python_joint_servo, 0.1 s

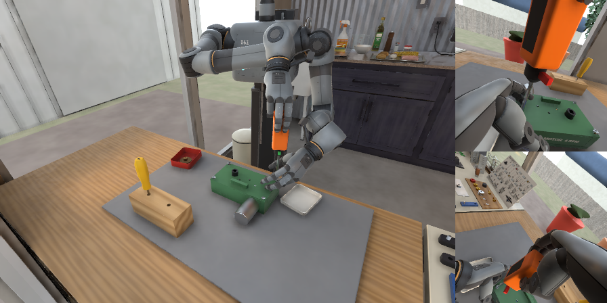R joints 81 11 -64 88 43 -88 71, 552 202 269, 1 0 -100, 96 28 1, 36, tips 16 20 123, 26 73 125, 6 73 125, -14 43 56. L joints -2 12 3 114 52 -63 23, 551 180 85, 8 -79 -61, -100 -9 -1, 80, tips 17 1 124, 28 -95 125, 6 -95 125, -13 -40 66. Torso joints 667. Camera 1143 325 548, -76 -38 -53, -42 91 -4
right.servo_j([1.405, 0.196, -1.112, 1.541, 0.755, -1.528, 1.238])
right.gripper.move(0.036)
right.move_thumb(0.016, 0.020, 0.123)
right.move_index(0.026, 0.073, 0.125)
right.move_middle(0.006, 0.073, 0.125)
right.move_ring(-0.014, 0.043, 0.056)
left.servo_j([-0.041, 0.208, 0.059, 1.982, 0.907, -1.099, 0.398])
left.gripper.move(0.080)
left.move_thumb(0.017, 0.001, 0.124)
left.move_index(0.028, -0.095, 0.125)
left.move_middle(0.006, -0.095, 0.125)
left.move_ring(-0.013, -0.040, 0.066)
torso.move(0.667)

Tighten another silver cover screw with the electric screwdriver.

right.servo_j([1.401, 0.196, -1.124, 1.538, 0.752, -1.517, 1.244])
right.gripper.move(0.020)
right.move_thumb(0.019, 0.051, 0.113)
right.move_index(0.025, 0.056, 0.121)
right.move_middle(0.006, 0.057, 0.119)
right.move_ring(-0.013, 0.043, 0.056)
left.servo_j([-0.037, 0.209, 0.058, 1.971, 0.905, -1.103, 0.404])
left.move_index(0.028, -0.094, 0.126)
left.move_middle(0.006, -0.096, 0.125)
